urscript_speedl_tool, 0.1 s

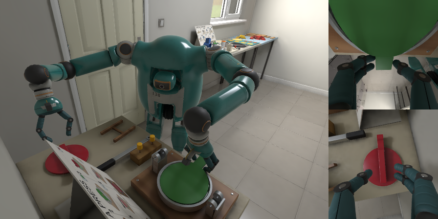R -385 468 565, 26 91 -33, -78 0 -62, 49, tips 0 -33 146, 12 32 147, -12 32 147. L 150 496 477, 22 94 27, -73 -2 68, 40, tips 0 30 146, 12 -25 146, -12 -28 147. Base. Camera 579, 2 51 86, 100 -4 0

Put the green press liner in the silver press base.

speedl(in_tool([-0.018, -0.008, 0.061, 0.00, 0.00, 0.00]), a=5) # right
rq_move(157) # right
set_thumb([0.000, 0.000, 0.000]) # right
set_index([0.000, 0.000, 0.000]) # right
set_middle([0.000, 0.000, 0.000]) # right
speedl(in_tool([-0.040, 0.031, -0.083, 0.00, 0.00, 0.00]), a=5) # left
rq_move(155) # left
set_thumb([0.000, -0.010, 0.000]) # left
set_index([0.000, -0.020, 0.001]) # left
set_middle([0.000, 0.000, 0.000]) # left
set_base([0.000, 0.000, 0.00])
